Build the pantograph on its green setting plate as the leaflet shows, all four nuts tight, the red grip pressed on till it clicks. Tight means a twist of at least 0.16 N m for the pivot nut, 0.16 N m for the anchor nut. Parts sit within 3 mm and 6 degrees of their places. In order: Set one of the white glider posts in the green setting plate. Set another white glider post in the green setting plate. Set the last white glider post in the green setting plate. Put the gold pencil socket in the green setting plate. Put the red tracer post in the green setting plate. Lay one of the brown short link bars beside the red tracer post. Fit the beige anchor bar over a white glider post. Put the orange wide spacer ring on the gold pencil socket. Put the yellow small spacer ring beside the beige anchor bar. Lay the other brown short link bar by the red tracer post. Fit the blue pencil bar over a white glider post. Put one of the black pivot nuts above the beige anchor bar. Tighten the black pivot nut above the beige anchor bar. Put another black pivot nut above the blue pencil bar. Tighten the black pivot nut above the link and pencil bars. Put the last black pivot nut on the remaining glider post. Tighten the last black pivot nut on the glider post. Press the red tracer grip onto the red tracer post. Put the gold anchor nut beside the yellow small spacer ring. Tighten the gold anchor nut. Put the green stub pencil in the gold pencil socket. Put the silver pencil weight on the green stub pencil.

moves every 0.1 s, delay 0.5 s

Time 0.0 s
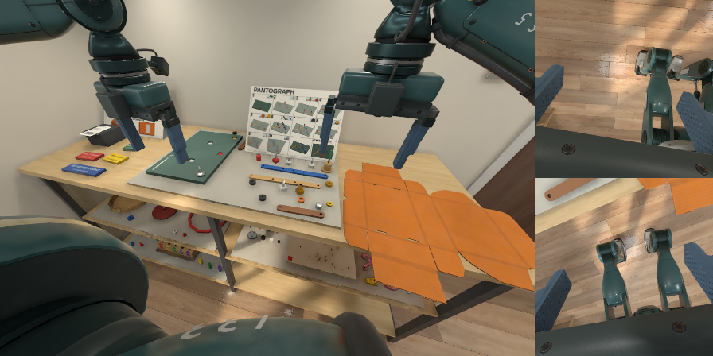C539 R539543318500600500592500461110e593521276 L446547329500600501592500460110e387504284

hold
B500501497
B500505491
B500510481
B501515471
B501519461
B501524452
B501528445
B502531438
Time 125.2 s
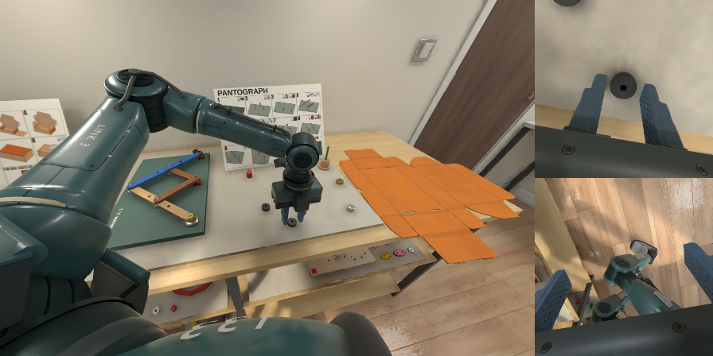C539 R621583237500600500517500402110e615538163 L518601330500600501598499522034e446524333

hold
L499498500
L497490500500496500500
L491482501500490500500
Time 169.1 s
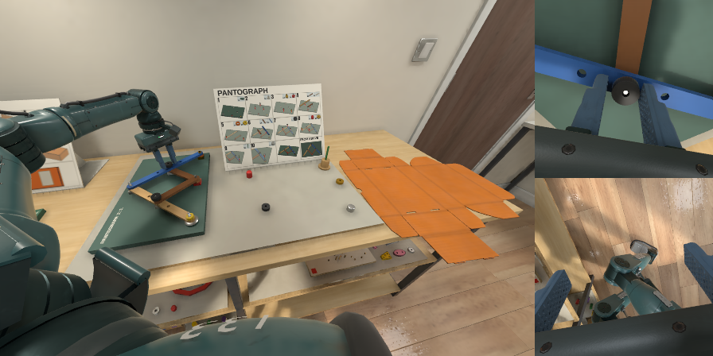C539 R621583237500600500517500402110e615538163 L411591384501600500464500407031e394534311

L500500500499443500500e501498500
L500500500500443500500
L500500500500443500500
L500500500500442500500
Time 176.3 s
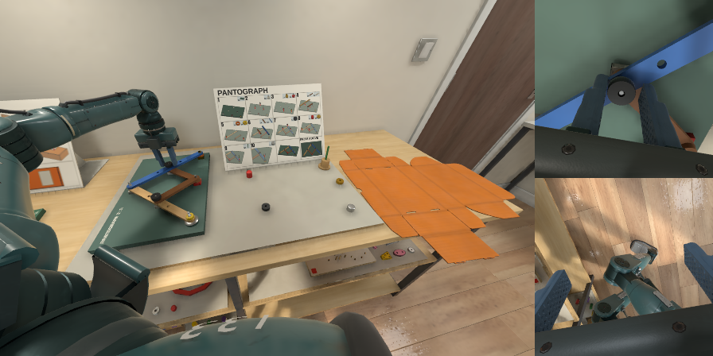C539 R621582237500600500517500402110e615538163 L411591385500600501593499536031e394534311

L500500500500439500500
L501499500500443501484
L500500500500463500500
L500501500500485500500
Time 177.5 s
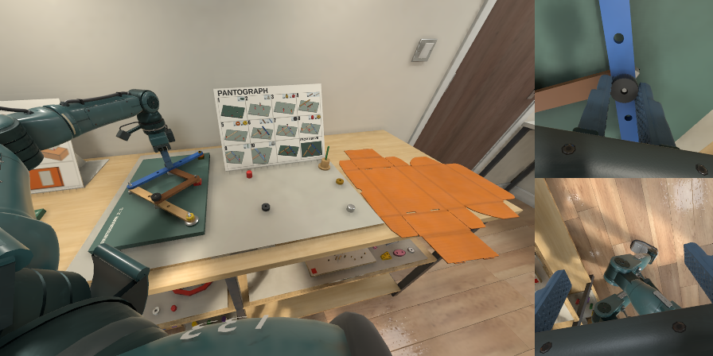C539 R621582237500600500517500402110e615538163 L411591384500600500450500586024e394534311

L500501502500558499500
L500501502501558499500
L500501502501558500500e500499500
L501501502501558499500
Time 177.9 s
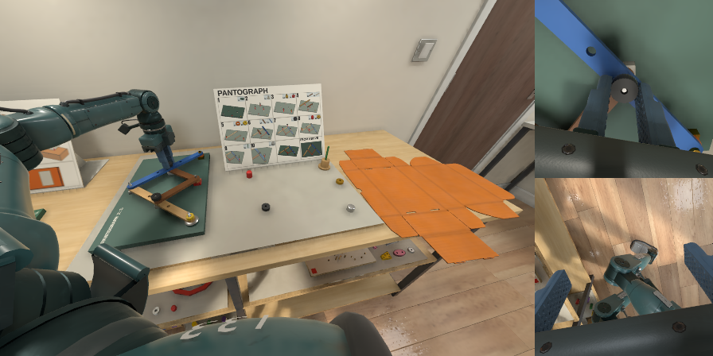C539 R621583237500600500517500402110e615538163 L411591384500600500527500596024e394534311

L501501502501559499500
L501501502501559499500
L502501502501559499500
L502501502501558499500e501498502
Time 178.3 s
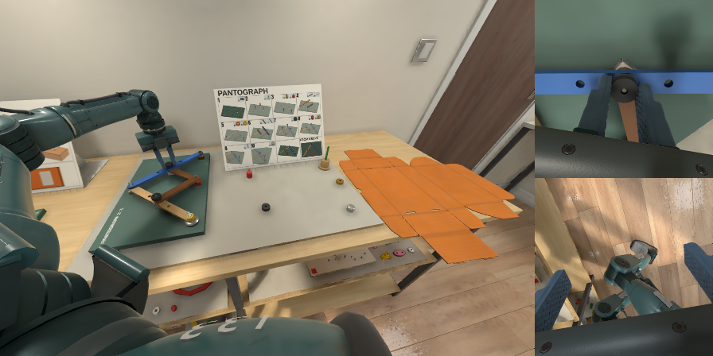C539 R621583237500600500517500402110e615538163 L411591384500600500590500544024e394534311

L502501502500558499500
L502501501500559499500
L502501501501559499500
L502501501501558499500
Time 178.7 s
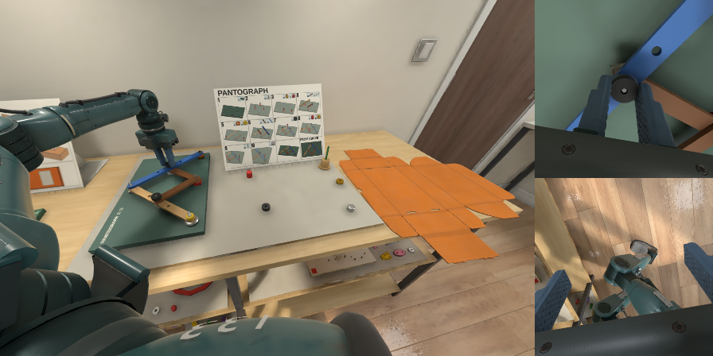C539 R621582237500600500517500402110e615538163 L411591384500600500593500463024e394535311

L502501501500558499500e501499501
L502501501500559499500
L502501501500559499500
L502501501500559499500
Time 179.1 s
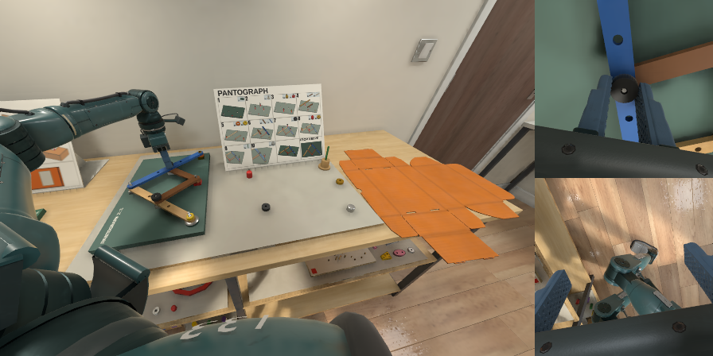C539 R621583237500600500517500402110e615538163 L411591384500600500534500406024e394535311

L502501501501559499500e500500501
L501501501501556499500
L501501501501537499500
hold
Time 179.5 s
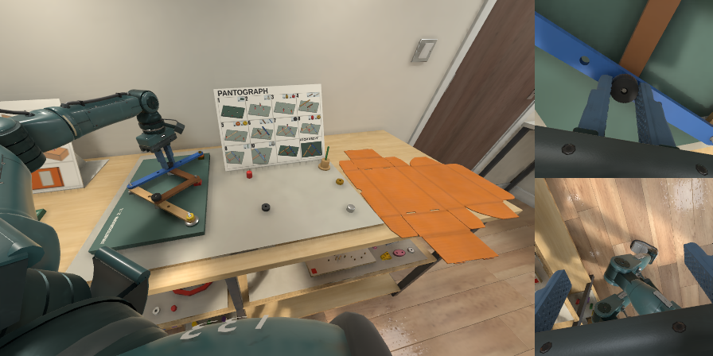C539 R621583237500600500517500402110e615538163 L411592384500600499453500412024e394535312

hold
L501501501500502500500
hold
hold
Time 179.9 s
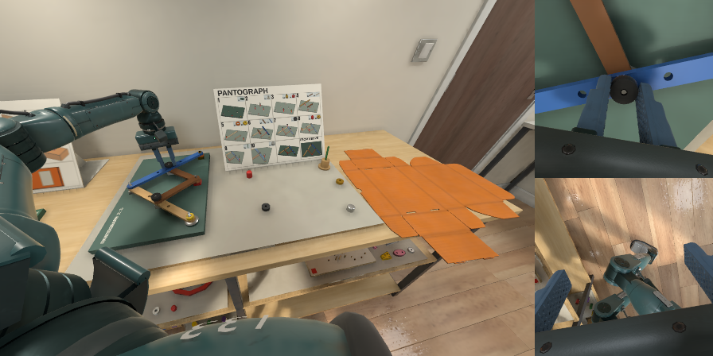C539 R621582237500600500517500402110e615538163 L411591384500600499404500471025e394535311

L501501501501502499515
L501501501501502499510
L501501501500501500500
hold
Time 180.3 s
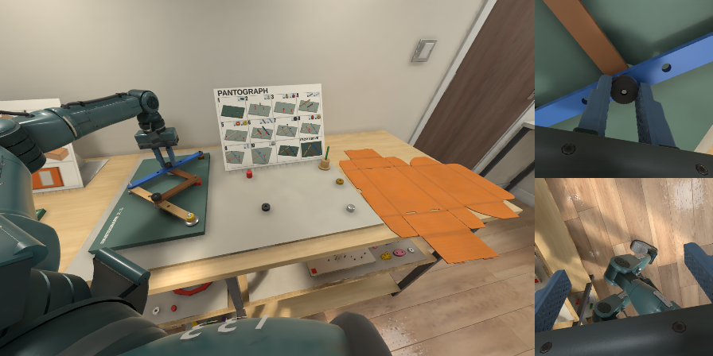C539 R621582237500600500517500402110e615538163 L411591384500600499403500475024e394535312

L501498500500499500500
L503489498500493500500
L508479496500486500500
L524479489500476500500
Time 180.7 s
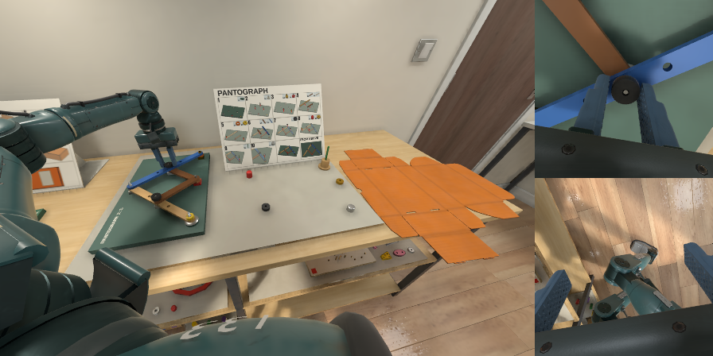C539 R621582237500600500517500402110e615538163 L411592384500600500403500477034e394535311

L540485481500467500500e497494496
L549492477500463500500e498495497
L551497476500462500500e501495500
L552500475500462500500
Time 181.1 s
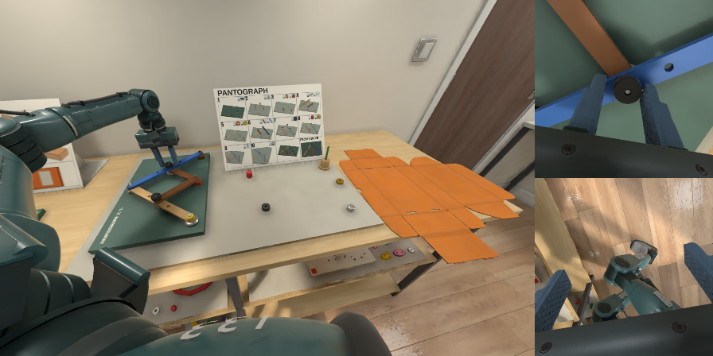C539 R621582237500600500517500402110e615538163 L412589384500600499405500470034e394534311

L552500475500462500500
L552500475499462500500
L552501476499461499500
L552501476500461499500e518490514
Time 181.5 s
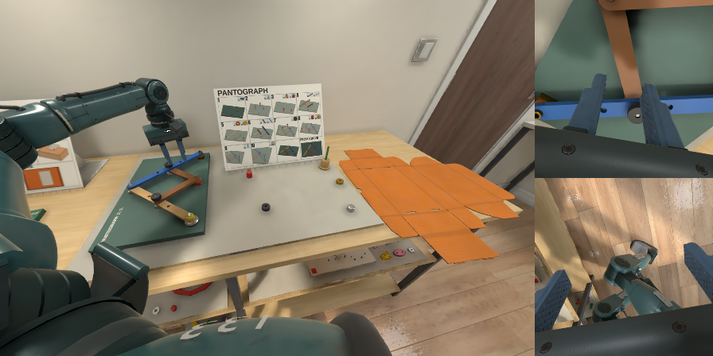C539 R621583237500600500517500402110e615538163 L428583376500600500428500431034e394532310

L552500476500462500500e521487515
L552499475500462500500e524488516
L552500475499462499500e528489517
L551501476499462499500e531489517
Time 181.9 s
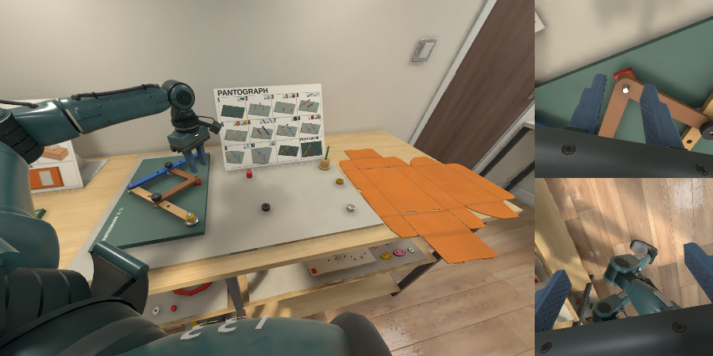C539 R621582237500600500517500402110e615538163 L450583366500600500475500403034e398530314

L551502476500462500500e535489517
L548509477500462500500e537492516
L543516480500461499500e536496514
L529522486500461499500e526500510
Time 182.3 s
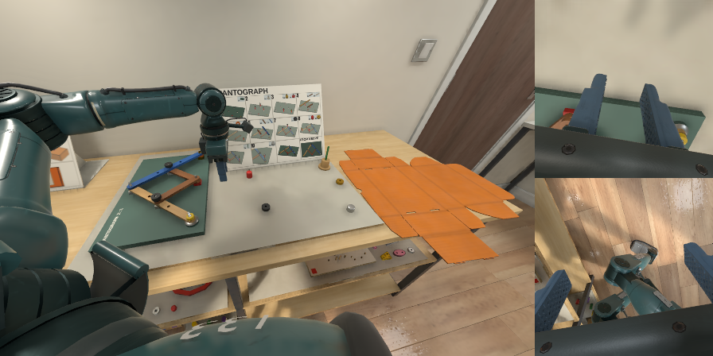C539 R621583237500600500517500402110e615538163 L472583356500600501529501404034e408525321

L516524492500464500500e516505507
L506516497500477499500e506504503
hold
L499500501
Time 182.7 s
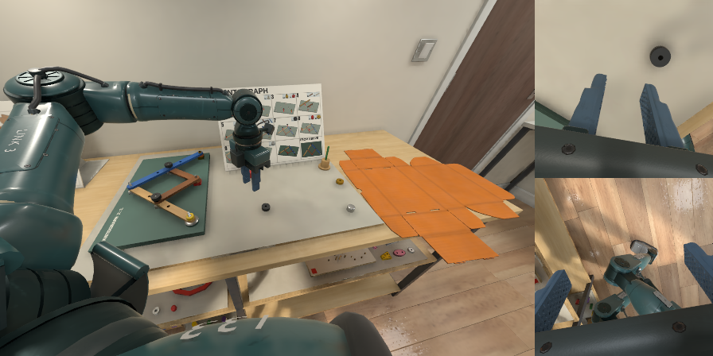C539 R620583237500600500517500402110e615538163 L493586347500600501575501433034e423522327

hold
hold
hold
L500509500
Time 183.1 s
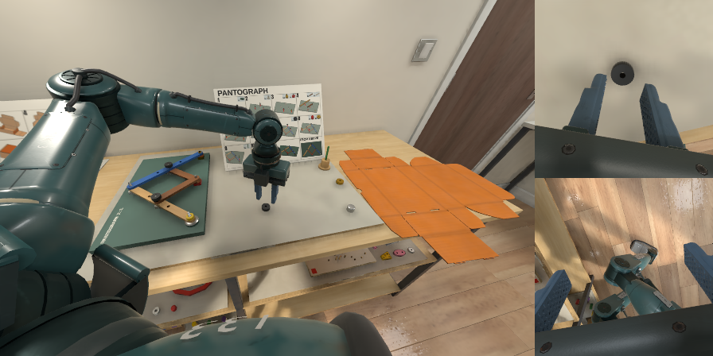C539 R620583237500600500518500402110e615538163 L500593343500600501595500469034e427523329

L500517500
L500520500
L499516500
L499512500
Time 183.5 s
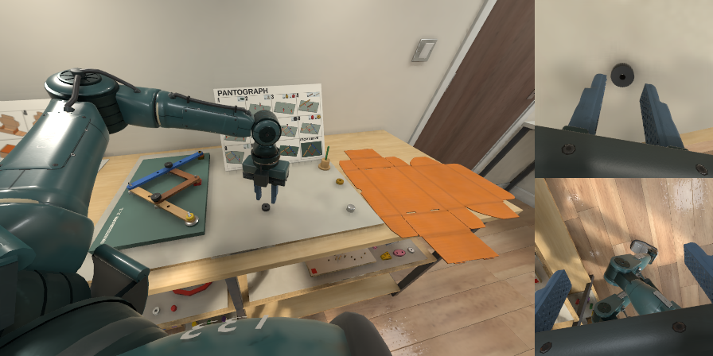C539 R621583237500600500517500402110e615538163 L499593344501600501595499469034e427523329

L500507500
L500504500
L500501500500500500481
hold
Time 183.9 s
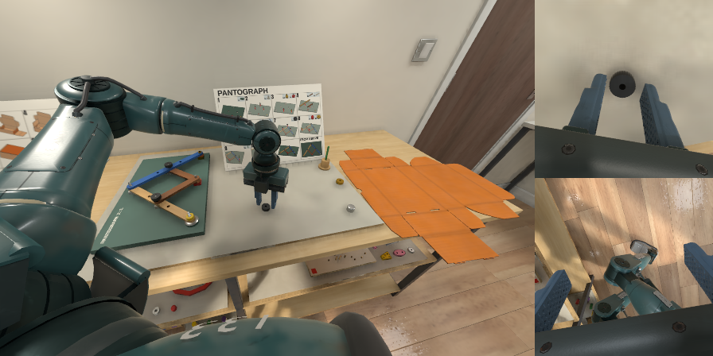C539 R621583237500600500517500402110e615538163 L499600344501600501595500469034e428526330

hold
hold
L499498500500499500500
L497490500500494500500
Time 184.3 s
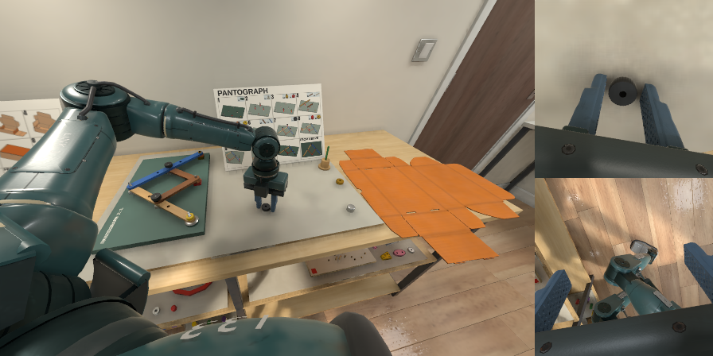C539 R621583237500600500517500402110e615538163 L499602344501600501595500469033e428527330

L492482500500488500500
L476481503500477500500e479491490
L460485506500467501500e464494484
L449490507499463500500e456500479
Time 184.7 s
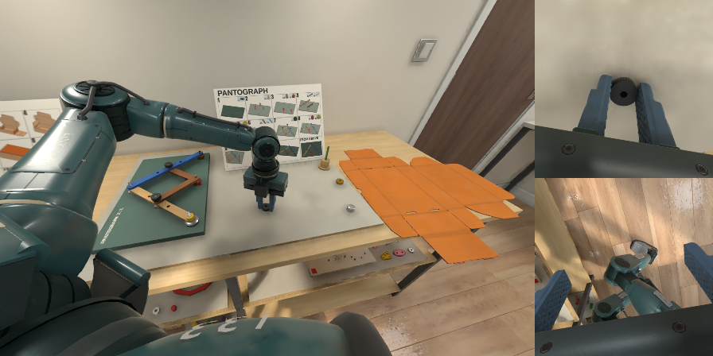C539 R621583237500600500517500402110e615538163 L499602344501600501595500469025e428527330

L447493508500462500500
L446495508500462501500
L446496508500462501500
L445496508500462501500
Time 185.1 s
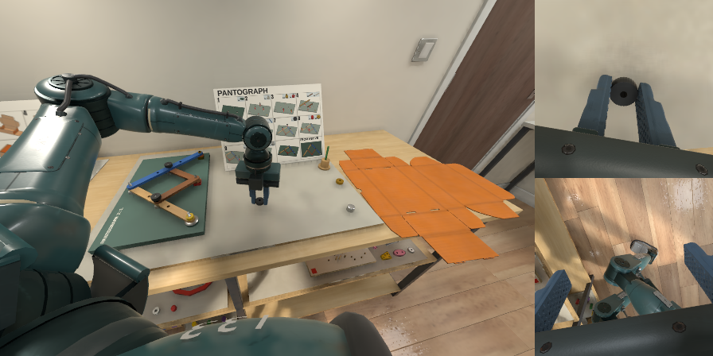C539 R620583237500600500517500402110e615538163 L490595345500600501600500500025e418524326

L445495508500462501500
L446495508500462501500
L446495508500462500500
L446495508500462500500
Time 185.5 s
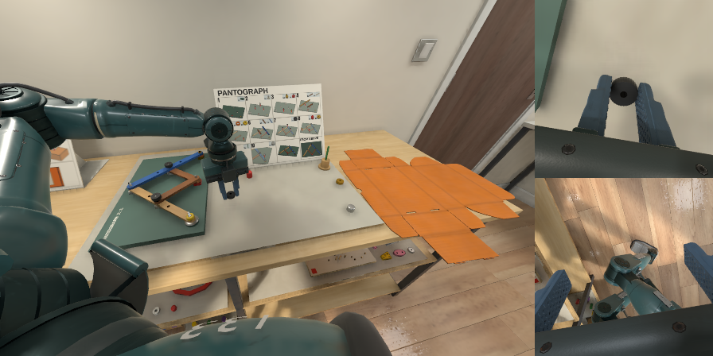C539 R621583237500600500517500402110e615538163 L467593348500600501585499553025e400528315

L446495508500462501500
L446495508500462501500
L446495508500463501500
L446495508500463501500
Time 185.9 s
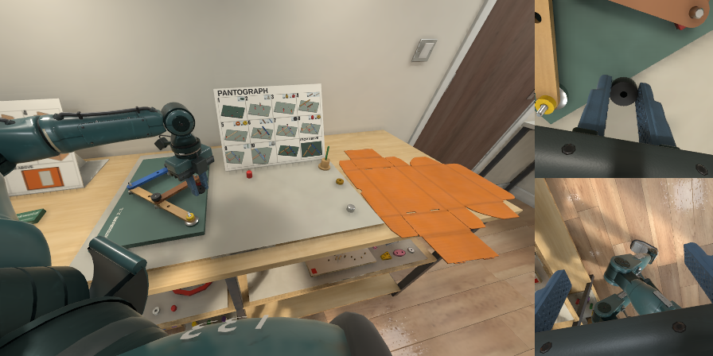C539 R621583237500600500517500402110e615538163 L444591351500600501544499590025e387535302

L446495508500462501500
Re501500500 L448496508500462501500e495511489
L451496507500462501500
L460496506501462501500
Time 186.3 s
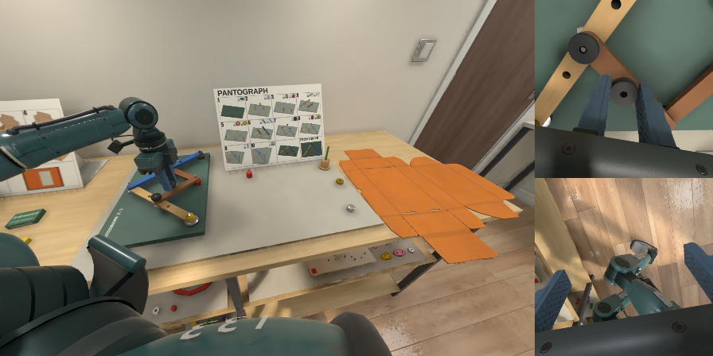C539 R621583237500600500517500402110e615538163 L421589354500600500490500599025e380542291

L469496505501465501500
L483498503500478501500
L494500501500492500500
hold
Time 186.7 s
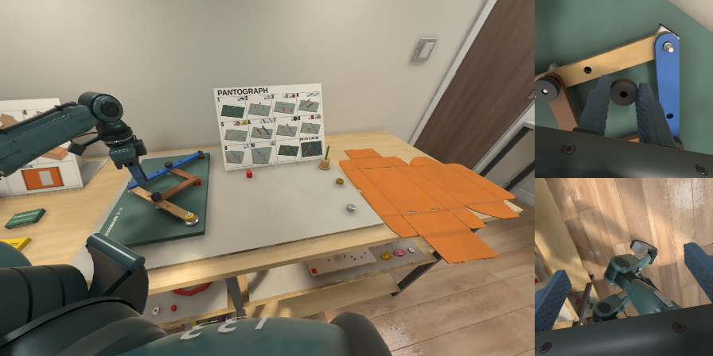C539 R620582237500600500518500402110e615538163 L399586357500600500439500579025e378545286

hold
L500503500
L500507500
L501507501
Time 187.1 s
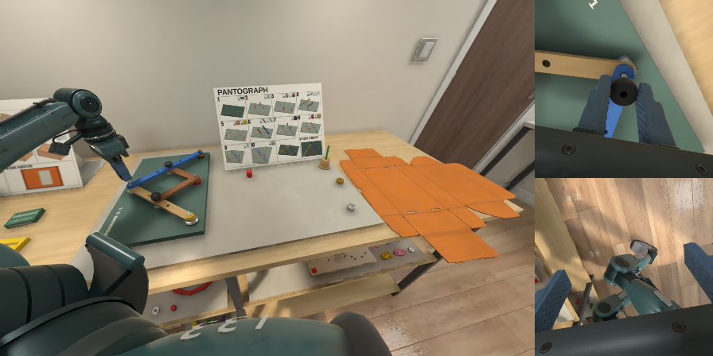C539 R621582237500600500517500402110e615538163 L391585358500600500416500554025e378545286

L501506501
L501505501
L500506500
L500507500
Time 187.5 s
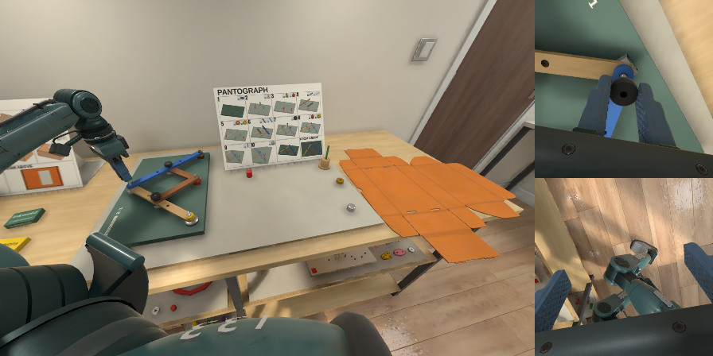C539 R621582237500600500517500402110e615538163 L391587358500600500416500554025e377546285

L500507500500504500500
L500503500500524500500
L500501501500546500500
L500500501500558500500e501502500
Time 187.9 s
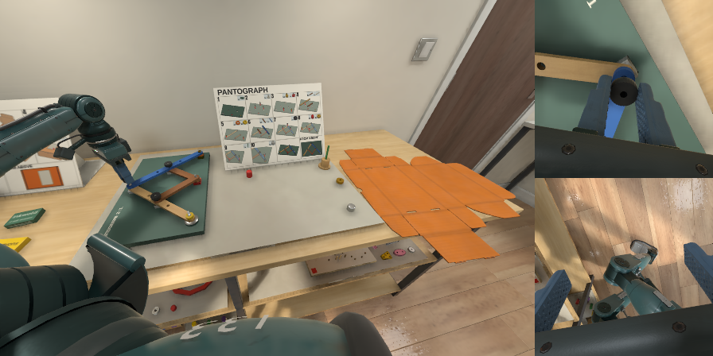C539 R620582237500600500517500402110e615538163 L391589359500600500416500554025e377546286

L500500501500561500500
L500500501500561500500
L500500501500561500500
L500500501500561500500
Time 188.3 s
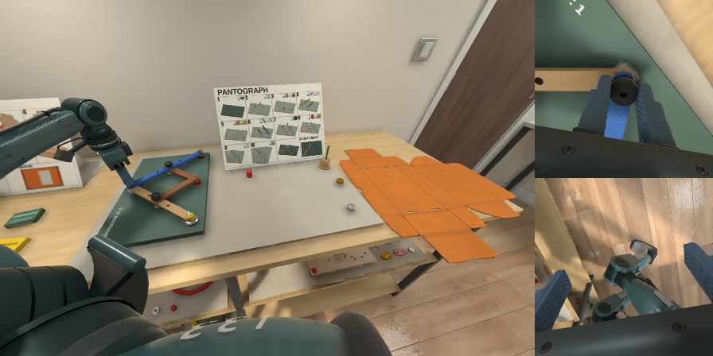C539 R621582237500600500517500402110e615538163 L391591358499600500438499579025e377545285

L500500501500561500500
L501500501500561500500e501502499
L501500501500561500500
L501501501501561500500
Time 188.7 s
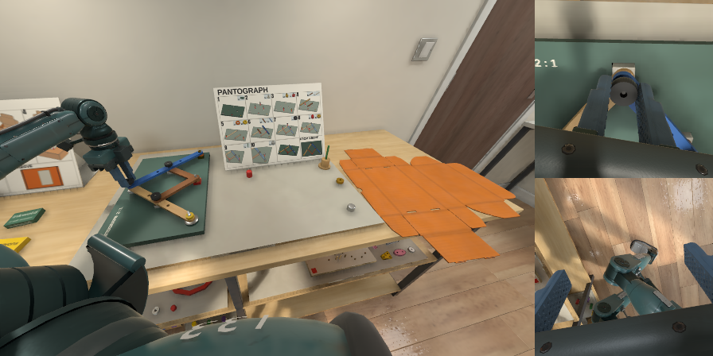C539 R621582237500600500517500402110e615538163 L391590359499600500521500598025e377546285

L500501501501561500500
L500500501500561500500
Re501500500 L501501501500561500500e500502500
L501501500501561500500
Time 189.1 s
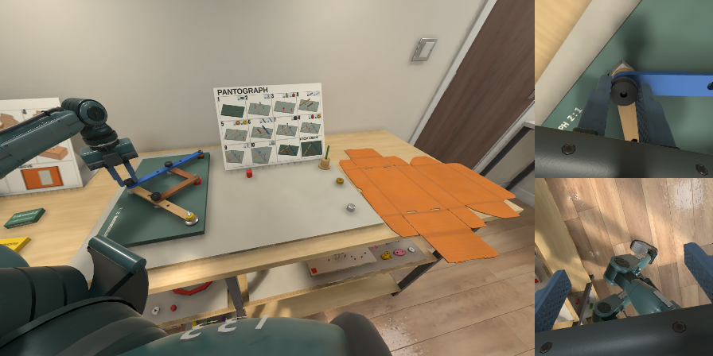C539 R621582237500600500517500402110e615538163 L391591359500600500589500546025e377546285

L501500500501561500500
L500500500500561500500
L500501501500561500500
L500501501500561500500
